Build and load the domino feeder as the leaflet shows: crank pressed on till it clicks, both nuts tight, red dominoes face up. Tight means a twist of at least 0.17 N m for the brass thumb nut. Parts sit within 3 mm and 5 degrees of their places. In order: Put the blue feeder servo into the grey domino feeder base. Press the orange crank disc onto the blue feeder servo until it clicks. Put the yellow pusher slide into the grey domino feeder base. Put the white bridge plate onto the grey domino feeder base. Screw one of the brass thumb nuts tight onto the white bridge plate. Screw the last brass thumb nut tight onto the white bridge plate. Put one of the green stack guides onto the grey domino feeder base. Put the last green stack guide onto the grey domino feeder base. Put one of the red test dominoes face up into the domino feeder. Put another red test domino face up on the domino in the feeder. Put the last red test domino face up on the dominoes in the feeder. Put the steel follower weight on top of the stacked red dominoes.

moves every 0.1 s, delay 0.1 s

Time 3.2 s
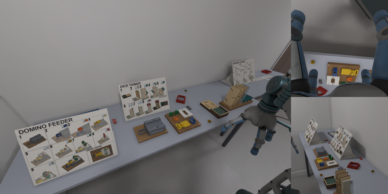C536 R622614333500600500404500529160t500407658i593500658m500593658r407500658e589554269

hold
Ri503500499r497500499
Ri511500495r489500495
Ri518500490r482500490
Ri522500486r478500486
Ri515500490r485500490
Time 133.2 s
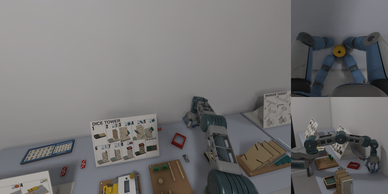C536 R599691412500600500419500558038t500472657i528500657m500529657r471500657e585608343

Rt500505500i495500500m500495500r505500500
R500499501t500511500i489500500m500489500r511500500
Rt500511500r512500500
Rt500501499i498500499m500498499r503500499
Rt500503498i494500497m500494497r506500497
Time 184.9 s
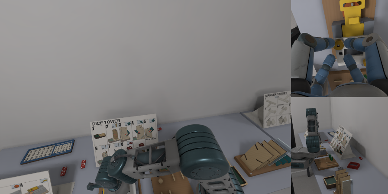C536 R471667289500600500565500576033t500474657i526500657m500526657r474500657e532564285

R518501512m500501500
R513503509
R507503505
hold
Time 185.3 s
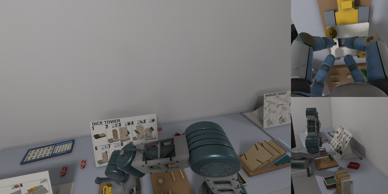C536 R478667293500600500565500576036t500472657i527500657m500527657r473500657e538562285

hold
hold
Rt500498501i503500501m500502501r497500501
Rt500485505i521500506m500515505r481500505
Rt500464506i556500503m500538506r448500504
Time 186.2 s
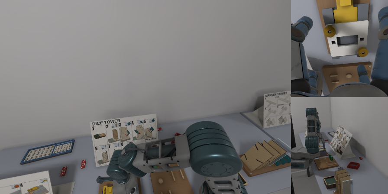C536 R478667294500600500565500576149t500414660i607500651m500583661r395500652e538562285

Rt500496499i511500491r489500492
Ri509500492r490500492
R500498501t500510500i508500493m500491500r493500494
R501495504t500512500m500488500
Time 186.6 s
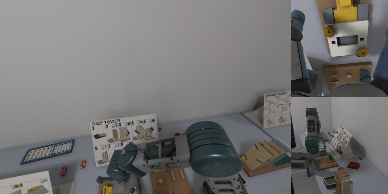C536 R478667294500600500565500576160t500407658i621500641m500592657r379500641e538562285

R503492510t500511500m500488500
R506493518t500511499m500489499
R509496526500499500500t500511500m500489500
R512499534500498500500t500511500m500489500
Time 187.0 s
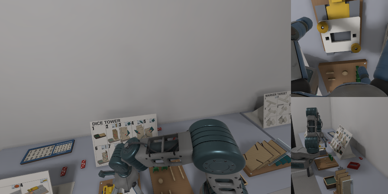C536 R480665299500600500565500576134t500424658i624500638m500577658r376500639e540561286

R513500537500495500500t500512500m500488500
R514502535501489500500t500511500m500488500
R516503532501484501500t500511500m500488500
R517503528501481501500t500512500m500488500
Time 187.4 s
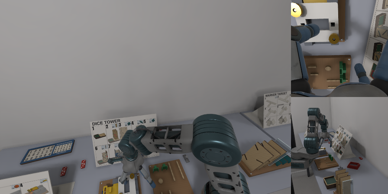C536 R486665314499600500555500584106t500438658i624500638m500563658r376500639e543562291

R519502525501479501500t500512500m500488500
R521502522501478502500t500512500m500488500
R524503518501478502500t500512500m500488500
R527503514501478501500t500512500m500488500
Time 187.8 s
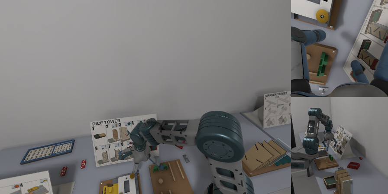C536 R494666325496600501526500597077t500453658i624500638m500549658r376500639e548561293

R527503509501479501500t500513500m500487500
R529503500500480501500t500513500m500487500
R529504493500482501500t500513500m500487500
R527504488500485501500t500508500m500487500
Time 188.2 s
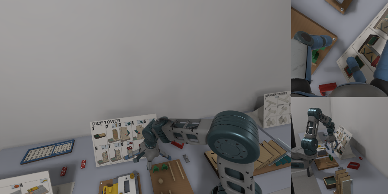C536 R506668327494600500495500600046t500469658i624500638m500534658r376500639e555560292

R523506487500489500500t500506500m500494500
R518509490m500494500
R512511494t500505498i499500501m500495498
R505512497499500500500t500501500i501500500m500497500
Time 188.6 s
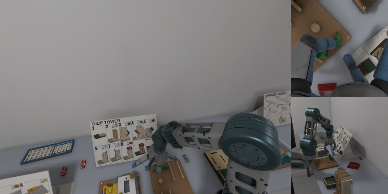C536 R515671323494600499482499598029t500477658i624500638m500525658r376500639e561558289

R502511498
hold
R500501500
hold
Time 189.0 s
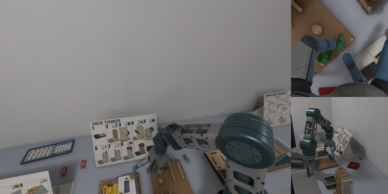C536 R516674322494600498482500598026t500477658i625500637m500523658r376500639e560559290

hold
R499501502501499500500
R498503503
R498508502
R499511500
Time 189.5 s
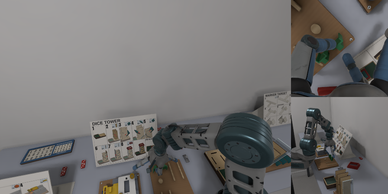C536 R516675322494600499481499598026t500477658i625500637m500523658r376500639e559559290

R500513499e494507504
R500513500e495507503
R501510500
R500506500
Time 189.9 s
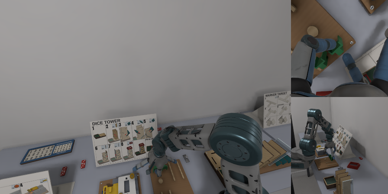C536 R516680323494600499481500598026t500477658i625500637m500523658r376500639e557562292

R500503500
hold
hold
Rt500506500m500494500
R500500499
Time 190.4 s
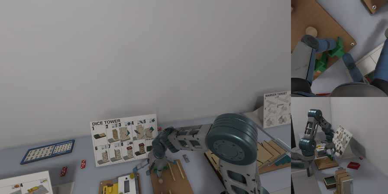C536 R516682323494600499481500598026t500477658i625500637m500523658r376500639e556563293

Rt500506500m500494500
Rt500506499m500494499
Rt500506500m500494500
R500499500t500504498i499500501m500494497
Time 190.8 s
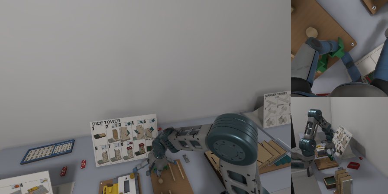C536 R516682322494600499481499598013t500484658i625500637m500517658r376500639e556562293

R500495500t500508495i497500503m500486492r502500502
R500489500t500513491i493500506m500478486r506500505
R500481500t500515491i493500506m500477485r507500506
R498475501i493500506m500477487r507500506
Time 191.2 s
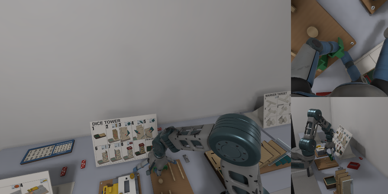C536 R516680322494600499481499598010t500486657i622500640m500515657r378500640e557562291

R490472503i493500505m500478487r507500505
R478473505i493500505r507500505
R463477505i493500505r507500505
R451481503i493500505r507500505
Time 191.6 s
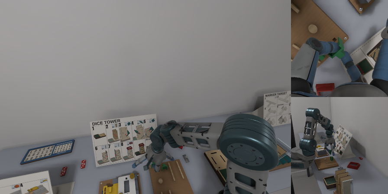C536 R511668324493600500481499598010t500486657i613500647m500515657r387500647e560559289

R445483493i493500505r507500505
R445483481501500500500i495500503r504500502
R451485470i499500500r500500499
R459488465t500514493i502500499r497500498
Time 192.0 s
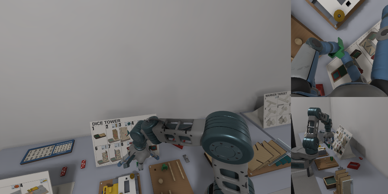C536 R489660320494600500481499598010t500486657i605500653m500515657r394500652e549560292

R471499470i499500500r497500498
R481509478
R490517488i499500501
R497520495i496500502
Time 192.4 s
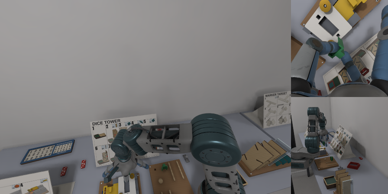C536 R475659308494600500481498598010t500486657i605500653m500515657r392500651e540561290

R500513499
Ri500500499m500477486
Ri499500500
Ri497500501
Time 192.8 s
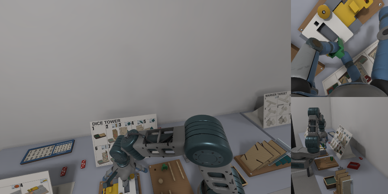C536 R474665307494600500481499598010t500486657i602500654m500515657r391500651e538562291

R500500500i495500502
R500501500
R500502499
R500503500
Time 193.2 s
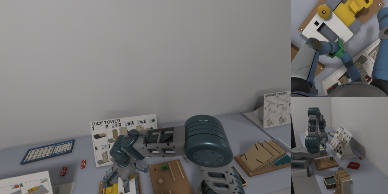C536 R474665307494600500481499598010t500486657i598500655m500515657r391500651e538562291

R500503500
R500504500
R501504500
R501504500
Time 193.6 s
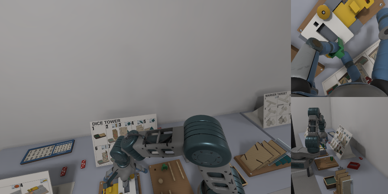C536 R474666307494600500481499598010t500486657i597500655m500515657r391500651e537562291

R500504500
R500504500
R500504500
R500504500500501501500
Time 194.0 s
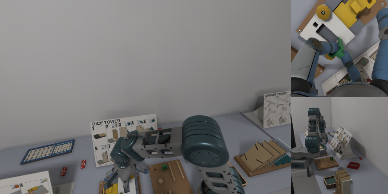C536 R474668307494600500481499598010t500486657i597500655m500515657r391500651e536563291

R500504500
R501503500500500500500
hold
R500500500
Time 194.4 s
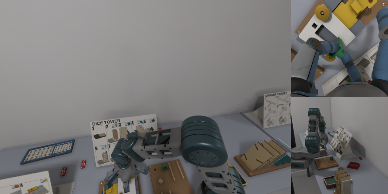C536 R474670307493600500482499598010t500486657i597500655m500515657r391500651e536563291

hold
Rt500511494m500482490
Rt500504498m500494497
Rt500499500m500501500
Rt500497500m500503500
Rt500495500m500505500
Rt500493500i512500494m500506500r493500495
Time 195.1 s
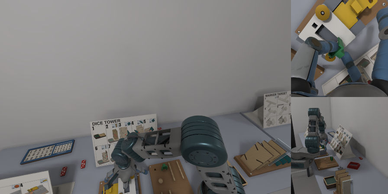C536 R474670307493600500482499598015t500483657i597500655m500517658r391500651e536563291

Rt500495500i518500490m500505500r489500492
Ri515500491
R500498500i514500490m500501500r491500492
R500490500i511500491
